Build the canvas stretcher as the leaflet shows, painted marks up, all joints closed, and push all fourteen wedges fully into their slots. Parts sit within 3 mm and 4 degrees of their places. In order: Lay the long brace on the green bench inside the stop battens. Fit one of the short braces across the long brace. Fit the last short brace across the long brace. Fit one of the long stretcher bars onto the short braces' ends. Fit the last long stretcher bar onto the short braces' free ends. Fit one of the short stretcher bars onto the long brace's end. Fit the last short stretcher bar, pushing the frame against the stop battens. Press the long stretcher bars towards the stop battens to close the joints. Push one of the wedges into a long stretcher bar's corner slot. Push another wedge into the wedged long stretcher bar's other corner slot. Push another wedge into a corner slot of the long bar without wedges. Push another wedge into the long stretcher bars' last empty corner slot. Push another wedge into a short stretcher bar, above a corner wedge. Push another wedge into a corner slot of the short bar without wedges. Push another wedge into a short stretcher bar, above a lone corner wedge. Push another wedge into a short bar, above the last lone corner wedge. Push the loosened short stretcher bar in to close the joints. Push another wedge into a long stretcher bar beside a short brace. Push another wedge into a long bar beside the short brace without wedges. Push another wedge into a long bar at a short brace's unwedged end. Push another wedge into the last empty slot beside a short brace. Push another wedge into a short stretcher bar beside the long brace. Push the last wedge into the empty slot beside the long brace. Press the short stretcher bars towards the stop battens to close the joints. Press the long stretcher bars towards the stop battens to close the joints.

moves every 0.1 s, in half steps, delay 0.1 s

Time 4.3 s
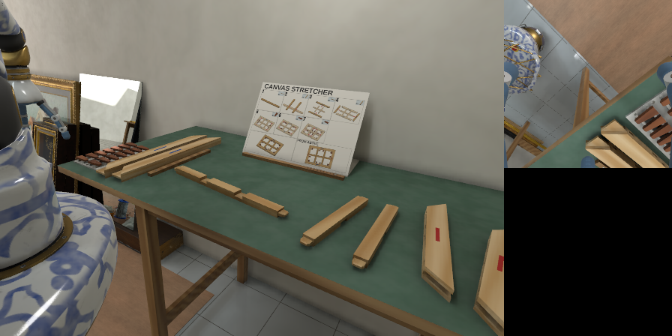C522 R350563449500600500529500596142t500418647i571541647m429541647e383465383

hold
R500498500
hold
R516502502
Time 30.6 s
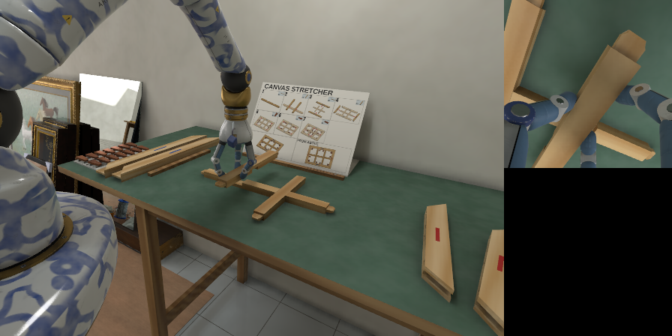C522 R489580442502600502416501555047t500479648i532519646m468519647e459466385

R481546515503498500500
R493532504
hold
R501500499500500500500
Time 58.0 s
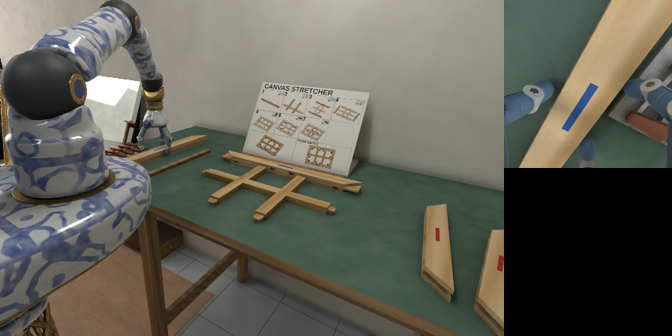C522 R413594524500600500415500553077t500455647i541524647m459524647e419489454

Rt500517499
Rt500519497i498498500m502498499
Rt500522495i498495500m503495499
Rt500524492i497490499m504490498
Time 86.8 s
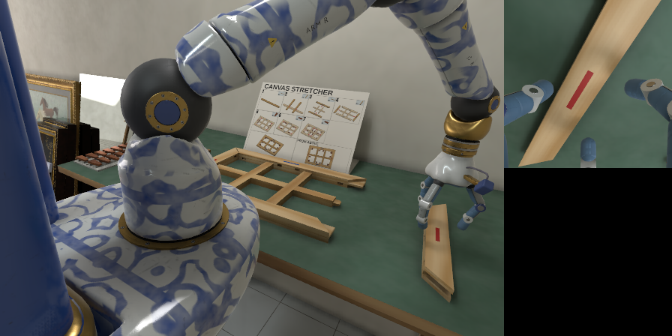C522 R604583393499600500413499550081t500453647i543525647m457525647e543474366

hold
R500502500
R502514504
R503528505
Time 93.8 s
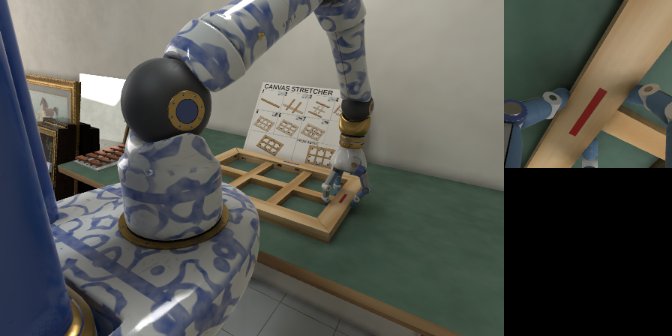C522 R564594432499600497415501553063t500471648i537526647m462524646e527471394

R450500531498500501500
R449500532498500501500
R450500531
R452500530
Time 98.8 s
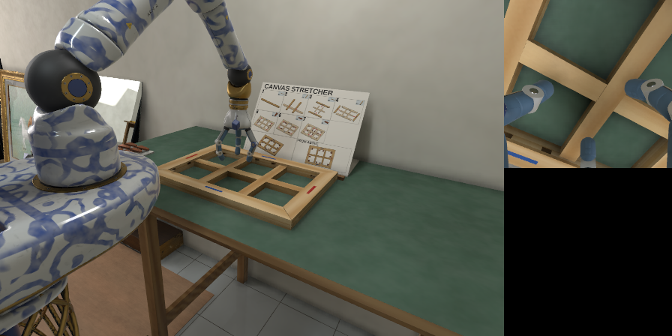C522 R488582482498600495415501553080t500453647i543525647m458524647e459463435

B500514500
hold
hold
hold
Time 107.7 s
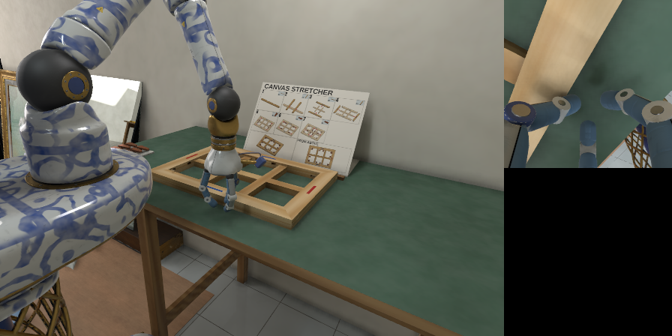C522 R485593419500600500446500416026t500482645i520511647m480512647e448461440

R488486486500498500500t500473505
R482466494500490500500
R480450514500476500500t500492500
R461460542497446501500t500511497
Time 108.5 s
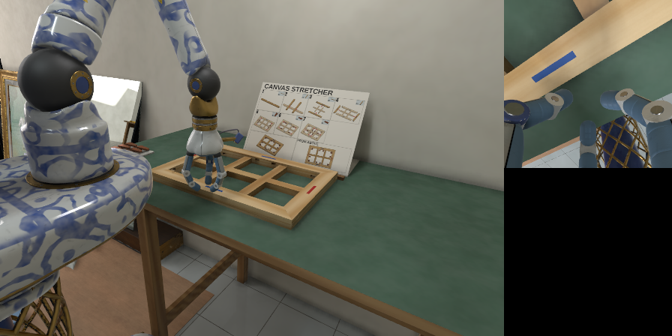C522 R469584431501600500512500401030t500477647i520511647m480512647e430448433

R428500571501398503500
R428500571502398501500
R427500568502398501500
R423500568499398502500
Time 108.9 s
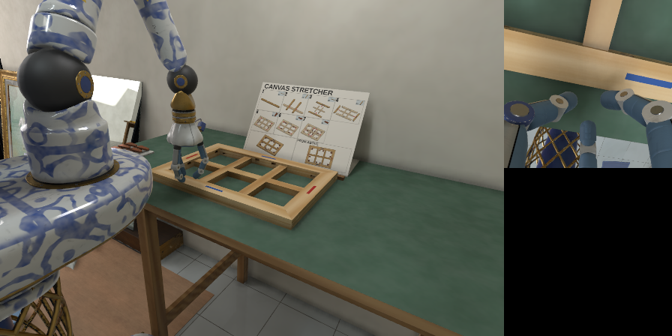C522 R456584444501600500571499430029t500479647i520511647m480512647e424447433

R424500566499400502500
R423500564502400501500
R422500561502398501500
R422498561501398503500
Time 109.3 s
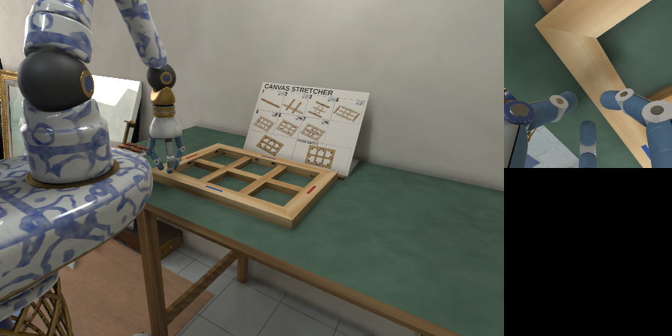C522 R437584459501600500600499508029t500479647i520511647m480512647e414447434

R419500559499398502500
R418502556499400502500
R418502556501400503500e473510510
R417500553501400503500e475510511
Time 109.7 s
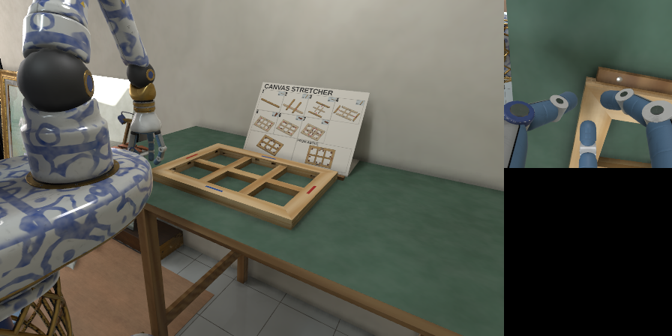C522 R421584470501600500572500569029t500479647i520511647m480512647e409449436

R416500552502398501500
R415502550500398500500
R415502550499398502500
R412502546499398502500
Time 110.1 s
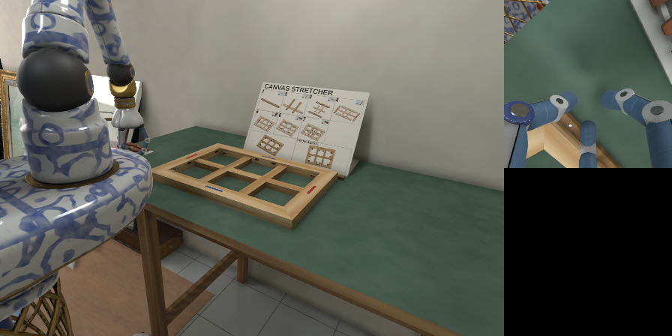C522 R401584482501600500495500600029t500479647i520511647m480512647e402452440

R412500546499400502500
R409500544499400502500
R410502542499400502500
R411502540499402502500
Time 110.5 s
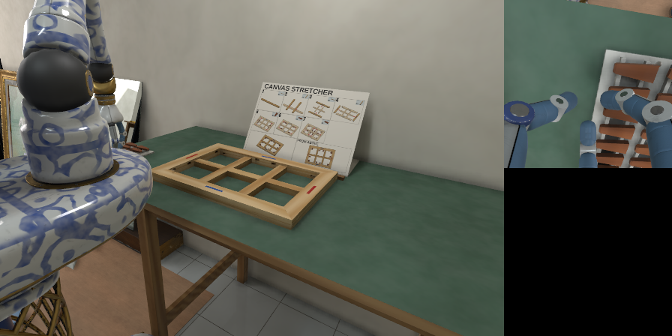C522 R381584491501600499427501569029t500479647i520511647m480512647e399458446

R409502539499402502500
R409502537499402502500
R410502535499402502500
R412506534499408502500
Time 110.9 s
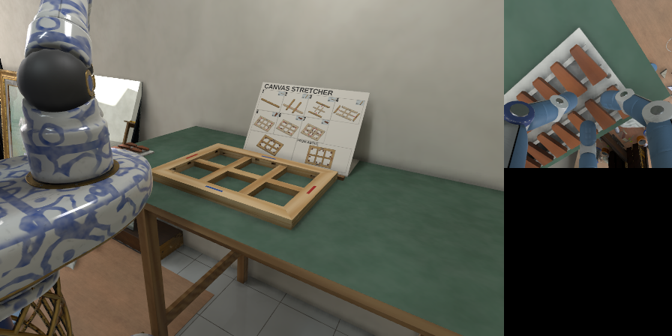C522 R362584498501600499400501501029t500479647i520511647m480512647e396466453

R424512530500420500500
R453510521500450500500
R483504509500482500500
R496502502
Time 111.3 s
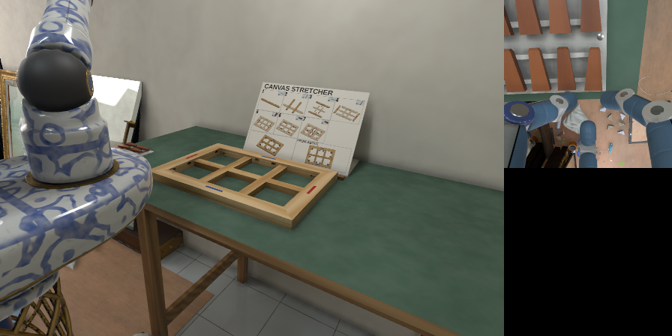C522 R349585503502600499410501456029t500479647i520511647m480512647e392473457

hold
hold
hold
Ri507505500m498501500
hold
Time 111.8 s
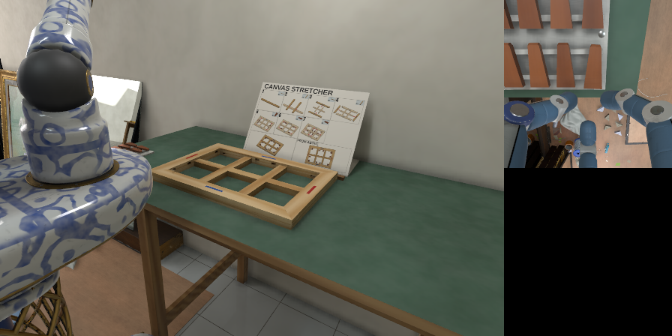C522 R348585503502600499411501454029t500479647i520511647m480512647e392474457

Rm499501500
hold
hold
Ri501500500
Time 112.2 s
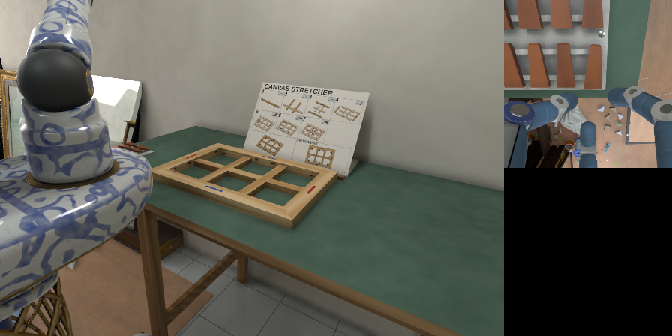C522 R348585503502600499411501454036t500479647i528516647m479513647e392474457

hold
hold
hold
Rm497502500
hold
hold
hold
Rm499500500
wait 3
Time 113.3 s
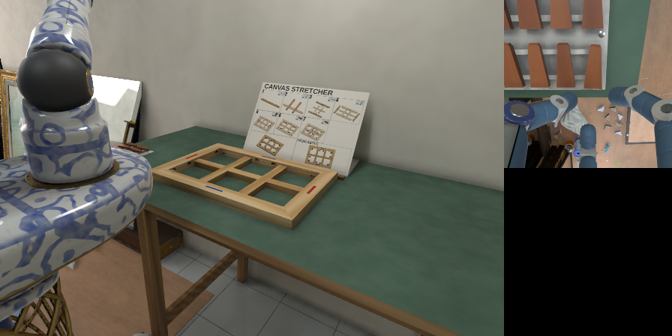C522 R348585503502600499411501454038t500479647i528516647m475514647e392474457

hold
R510510492499502502500
R518522481
R520530477500502500500
R515534483
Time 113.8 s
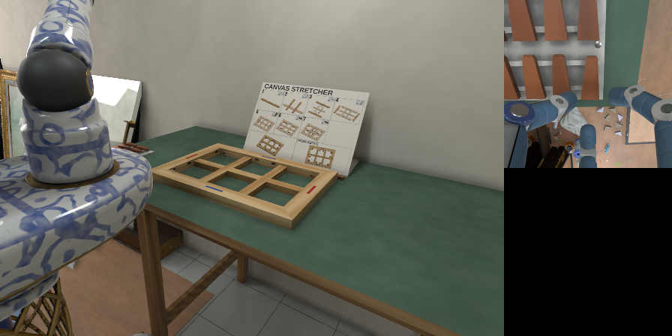C522 R351589499501600499410500455038t500479647i528516647m475514647e393473456

R510530492
R503522499
R499516502
R497512501
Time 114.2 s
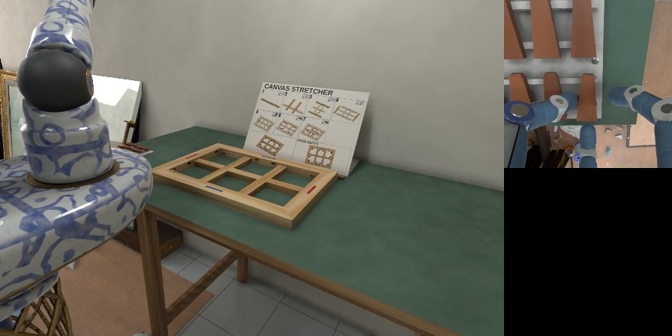C522 R352594498501600499410501456038t500479647i528516647m475514647e393474457

R499508502
hold
hold
hold
Rm503498500
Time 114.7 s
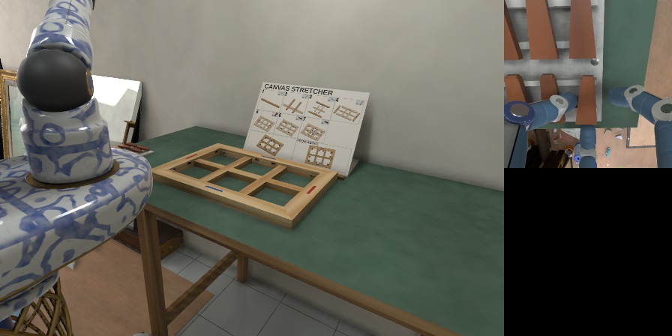C522 R352595498501600499410501456038t500479647i528516647m475514647e392475458

hold
hold
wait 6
Rt500504499i492496501m507496501
hold
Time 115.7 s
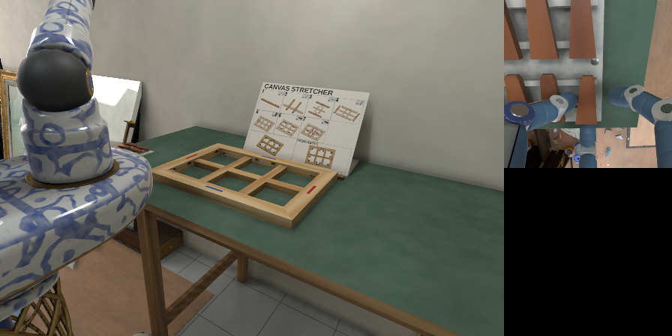C522 R352595498501600499410501456036t500479647i528516647m479512647e392475458

Ri492495501m508496501
Rt500501500i490494499m509495499
hold
Ri493496498m506496498
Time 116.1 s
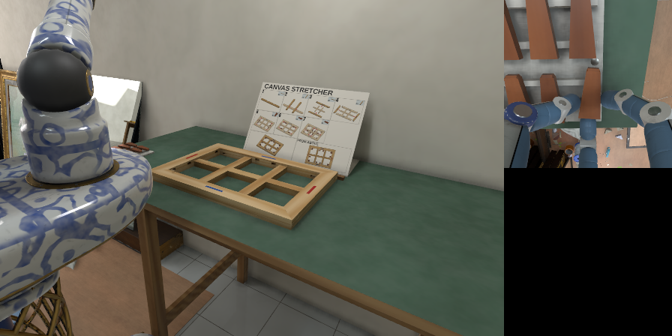C522 R352595498501600499410501456019t500482647i518510648m488507648e392475458

Rt500502500i491494497m508495497
Rt500503499i489493495m510494495
Rt500505499i487491494m512494494
Rt500508498i486491493m513495493
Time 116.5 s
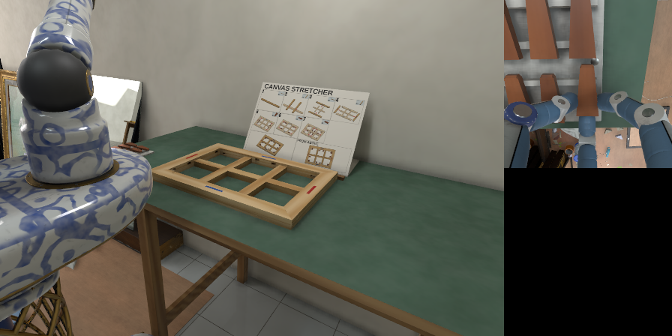C522 R352594498501600499410501456016t500480648i515509648m489505648e392475457

Rt500510496i485491492m514496492
Rt500512494m515497492
hold
hold
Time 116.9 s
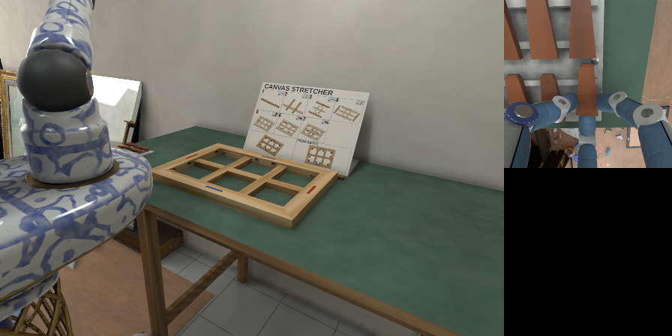C522 R352594498501600499410501456015t500481647i515509648m490505647e392475457

R499502502
R499504502
hold
hold
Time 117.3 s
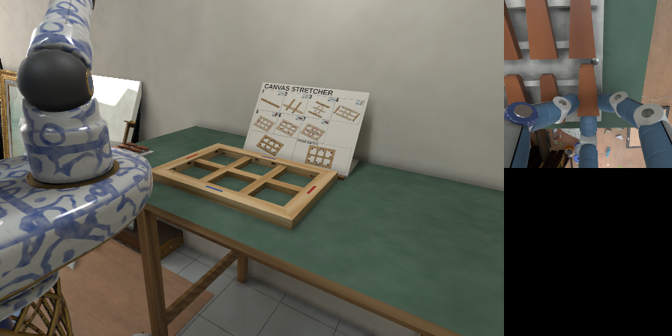C522 R352595497501600499410501456015t500482647i515509648m491506647e392475458

R503470502500506500500t500501500i499499499m501499499e505474484
R514440504500516500500m500499500e514456473
R544446505500544500500t500501500e525454473
R575470512500574500500m502499499e531462479
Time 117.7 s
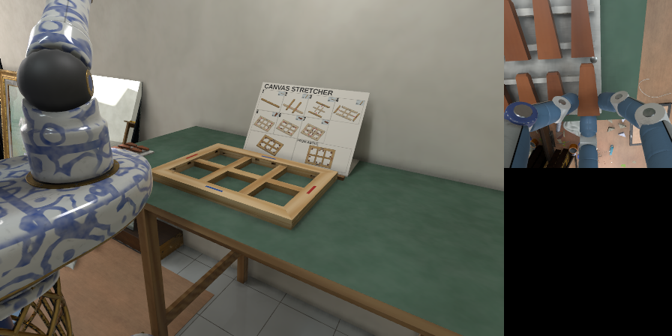C522 R355587498501600500407501464018t500481647i517510648m489506648e395468453

R590488513500590500500e530470485
R593496511500594500500e528476489
R595500512500596500500e527482490
R595502512498598499500
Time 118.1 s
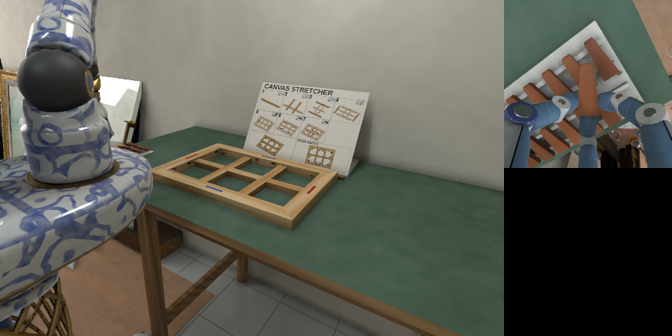C522 R372584500500600499402500522018t500481648i517510648m490506648e400463451

R595502512498596499500
R595502512498596499500
R595502512501596498500
R593500511501594498500
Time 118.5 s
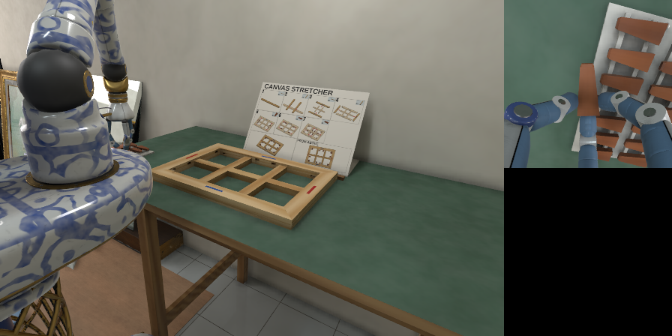C522 R393584502499600499442500582018t500481648i517510648m490506648e405461450

R593500511501594498500
R595502512498596499500
R594502514500596500500
R594502514501596498500
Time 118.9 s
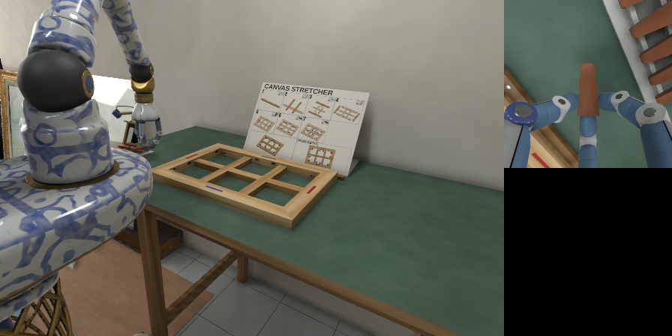C522 R413584504499600499511501599018t500481648i517510648m490506648e410461450

R593500511501596498500
R593500511501596498500
R595502512499596497500e513520517
R592502513499594497500e513526522
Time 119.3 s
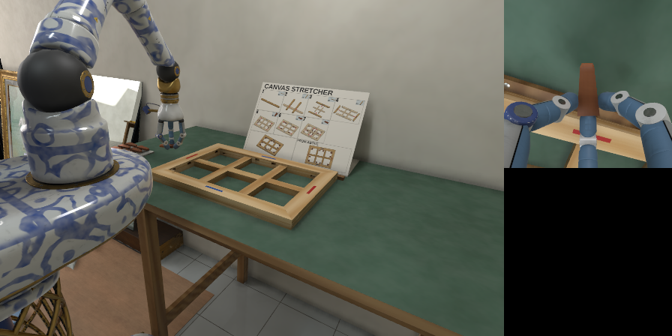C522 R437584507499600501580500560018t500481648i517510648m490506648e416465454

R592502513501594498500e518528520
R592502513501592498500e523530520
R593500511499594497500e522536525
R591502512499592497500
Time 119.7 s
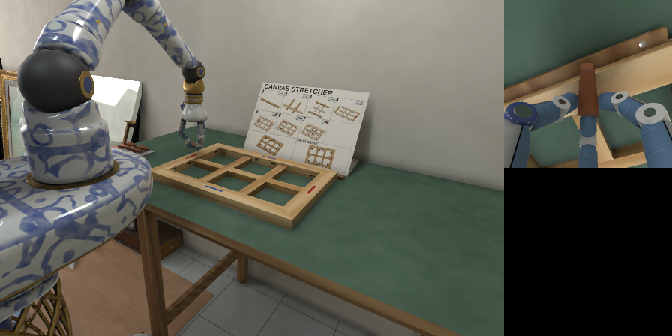C522 R455584509500600501600500502018t500481648i517510648m490506648e419470457

R582514511501584498500
R571530509501572498500
R544546508500546500500
R519554504500520500500
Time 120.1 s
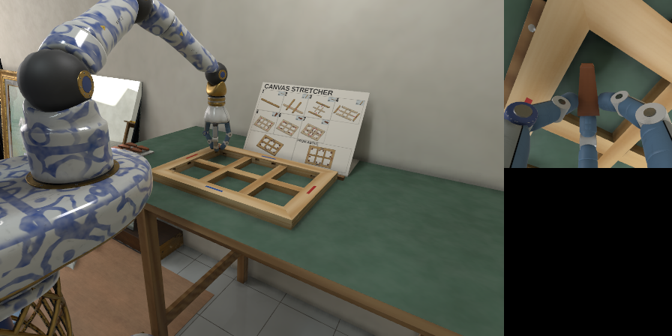C522 R474588511500600500579500439018t500481648i517510648m490506648e426482464

R503536502
R501514503501500498500
hold
hold
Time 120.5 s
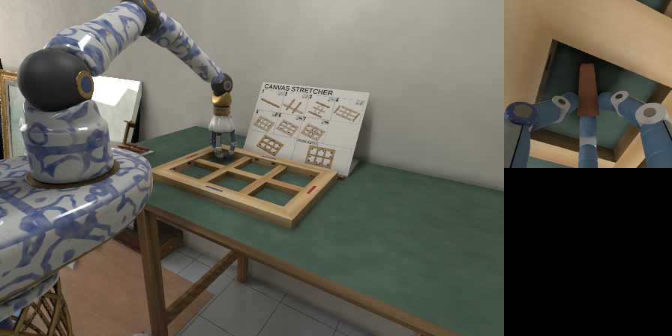C522 R476594511500600500576500435018t500481648i517510648m490506648e427485465

R494508510503500499500
R491514515
R494514518503500499500
R498508515
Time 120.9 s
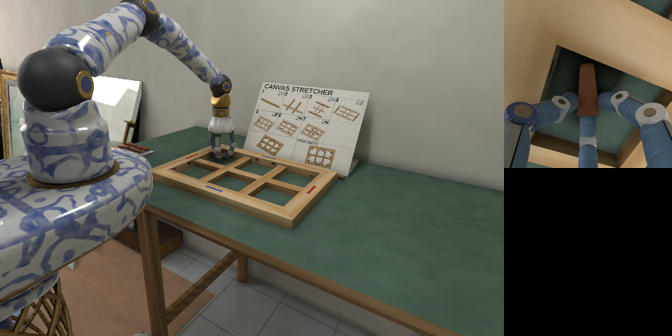C522 R475595512501600502576501435018t500481648i517510648m490506648e427486465

R503502511
R501502510
R501502510497500501500
R501502510495500501500
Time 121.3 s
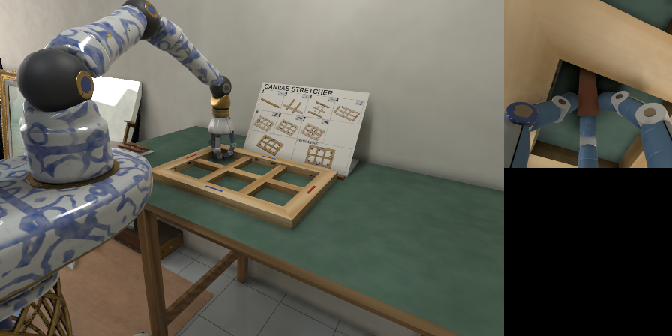C522 R475596515501600502576501435018t500481648i517510648m490506648e428488466

R501502510
R499502509
hold
hold
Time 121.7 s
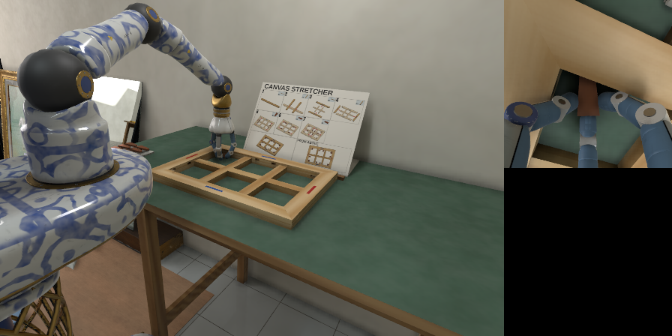C522 R475596516500600500576500435018t500481648i517510648m490506648e428490467

Rt500499500i501500500m502499500
Rm501499500
hold
Rt500498500m502498499
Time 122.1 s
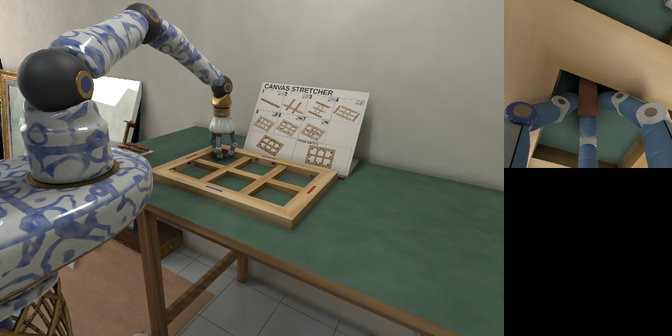C522 R475596516500600500576500435018t500481647i517510648m490506648e428490467

Ri501500500
Rm503498499
hold
hold
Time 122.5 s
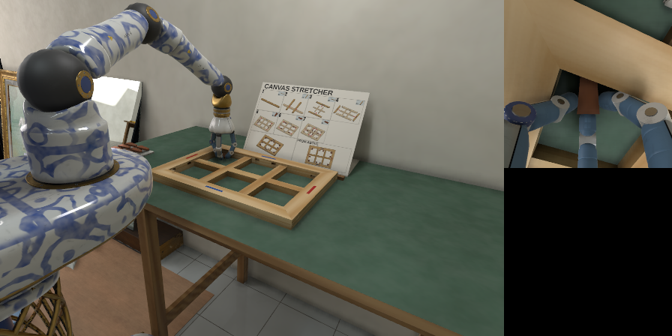C522 R475596516500600500576500435017t500480647i518510648m491505648e428490467

hold
R500488504t500494501m503499498
R499478502t500492501m505498497
R502482480498504499500m506498497
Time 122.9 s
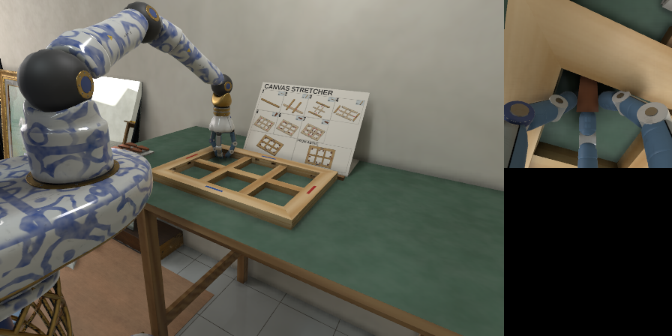C522 R475594516500600501576500435019t500475648i518510648m494504646e428488466

R510496459497508501500t500501499m502499499
R516500461497512501500t500505499m498501501
R515498474500512500500t500505499
R509498489500508500500
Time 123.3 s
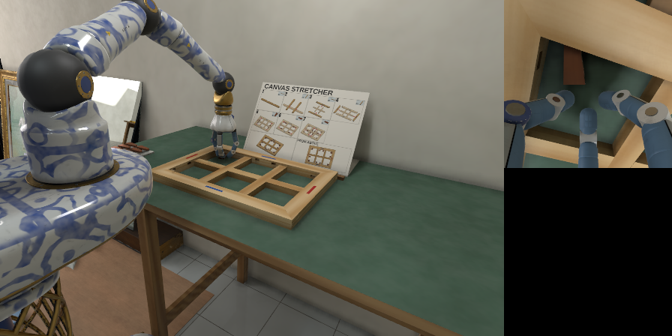C522 R477593509500600500572500430017t500477647i518510648m495503645e428484465

hold
R501502503t500501500m499500501
hold
hold
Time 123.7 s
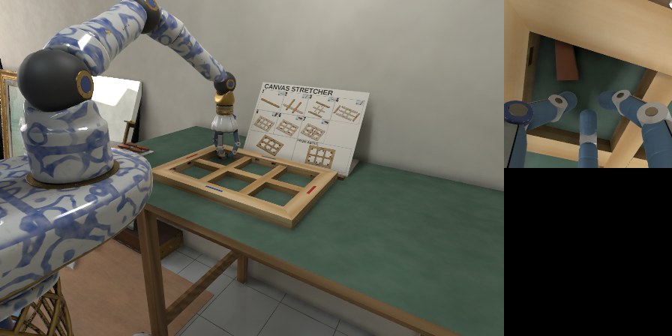C522 R478593508500600500570500429017t500479647i518510648m493504647e428484464

R497510505
R494518510
R497522510
R499522506
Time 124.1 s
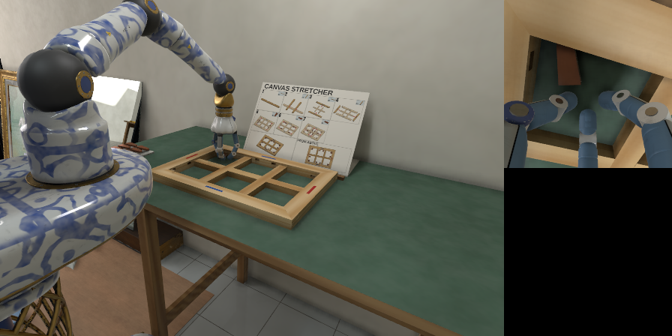C522 R477595509500600500570500428017t500479647i518510648m493504647e428485465

R500514507
R498504511
R493504512
R490502513
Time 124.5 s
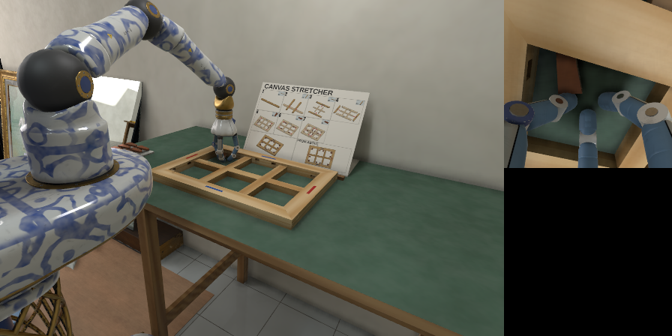C522 R477597511500600500570500428017t500479647i517511648m493504647e429487466

R490502513
R492502514t500500499
R493502512t500499499i501500500
R497502510
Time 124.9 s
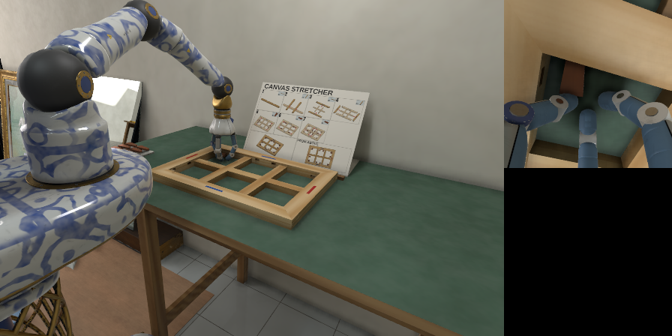C522 R475597512500600500570500428017t500480646i518510648m493504647e428488466

R499500509
R502500508t500500501
R504500509
R504500509
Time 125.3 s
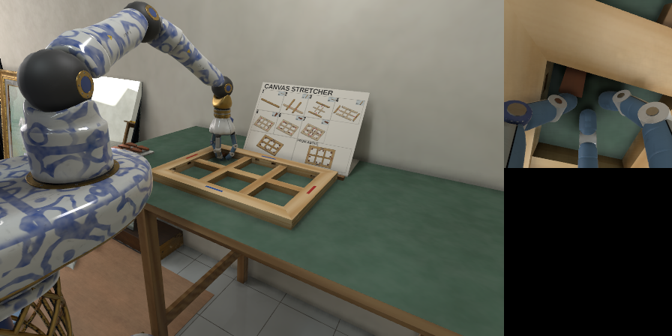C522 R476597514500600500570500429018t500479646i518511648m493504647e428489466

R502502508
R501500505
R500498500
R499494495
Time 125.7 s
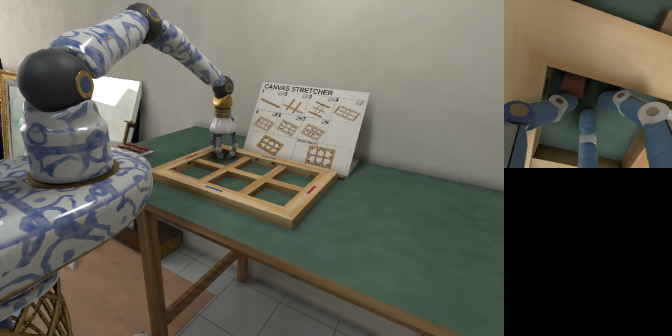C522 R476596514500600500570500429017t500479647i518511648m493504647e428489466

R496482491
R496472486
R496480491
R498494499498500499500
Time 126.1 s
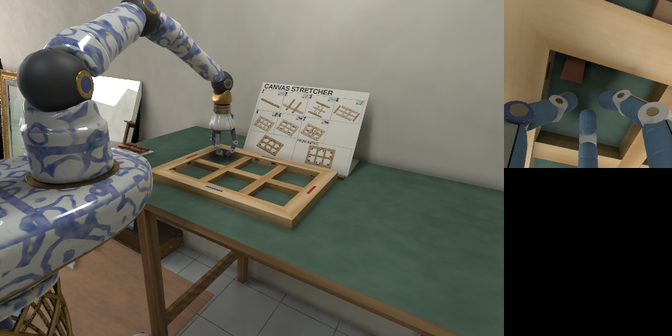C522 R475592512500600500570500429017t500479647i518511648m493504647e427484465

hold
hold
R487472506500490500500
R467448513500474500500
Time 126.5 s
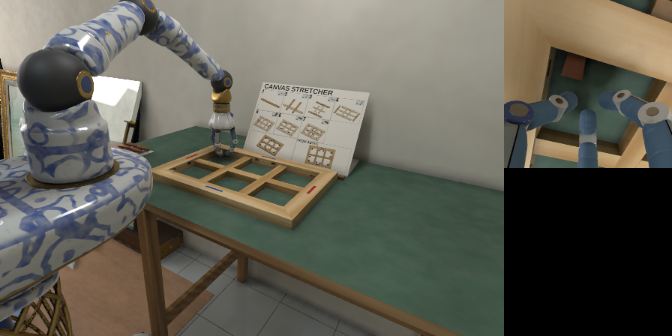C522 R474590512500600500572500431017t500479647i518511648m493504647e426483464

R432458525500450500500e461470491
R403484538499428502500
R385498546497414501500
R376502548497406501500
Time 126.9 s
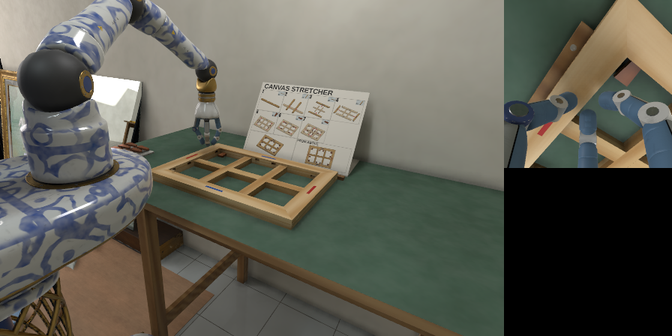C522 R456584519500600500596500473017t500479647i518511648m493504647e417478462

R371502549499404502500
R370502551499406502500
R371502549499406502500
R374502548499406502500
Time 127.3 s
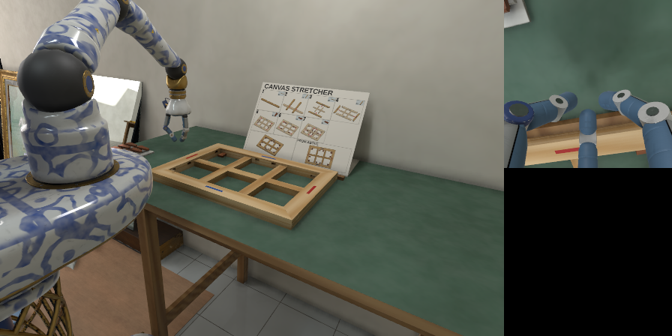C522 R428584529501600499590500543017t500479647i518511648m493504647e408479463

R374502549499404502500
R376502548499406502500
R386504544499416502500
R399504540500426500500
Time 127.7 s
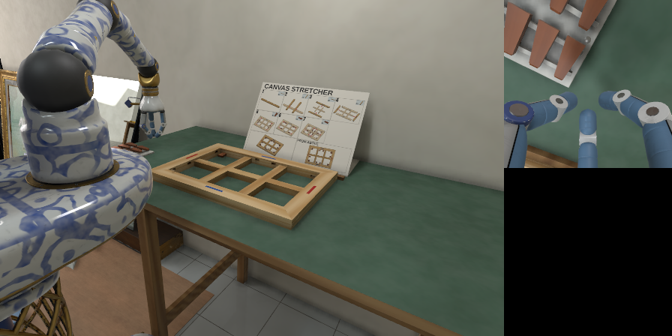C522 R401584538501600499542501591017t500479647i518511648m493504647e400487466

R415508533500436500500
R430510528500446500500
R458508517499468502500
R484506507
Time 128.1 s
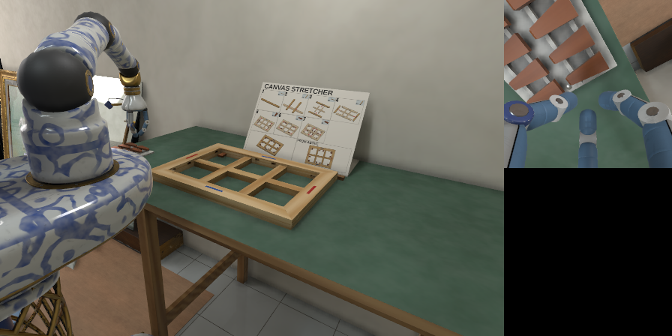C522 R386585543502600499504501600017t500479647i518511648m493504647e396497468

hold
hold
Ri503502499m493504500
hold
